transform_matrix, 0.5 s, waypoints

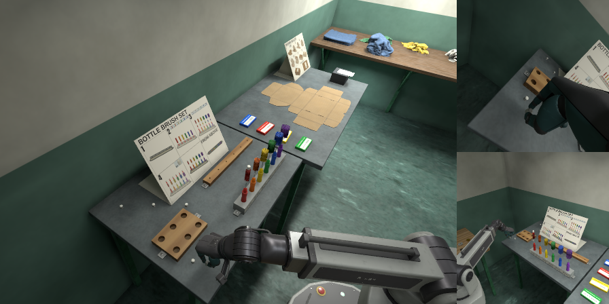R 587 279 62, 0 0 -100, 100 2 0, 0, tips 15 37 122, 16 59 122, 7 33 80, -8 30 72, -17 30 63. Base. Camera 353 583 874, 39 -64 -66, -82 -57 6
matrix: -0.020 1.000 -0.001 0.587 1.000 0.020 -0.002 0.279 -0.002 -0.001 -1.000 0.062; gripper: 0.000; thumb: 0.015 0.037 0.122; index: 0.016 0.059 0.122; middle: 0.007 0.033 0.080; ring: -0.008 0.030 0.072; little: -0.017 0.030 0.063
base: 0.000 0.000 0.000

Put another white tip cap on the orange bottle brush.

matrix: -0.020 1.000 -0.002 0.602 1.000 0.020 0.000 0.191 0.000 -0.002 -1.000 0.145; thumb: 0.016 0.046 0.118; index: 0.017 0.052 0.120; middle: 0.007 0.031 0.072; ring: -0.008 0.029 0.065; little: -0.016 0.031 0.057
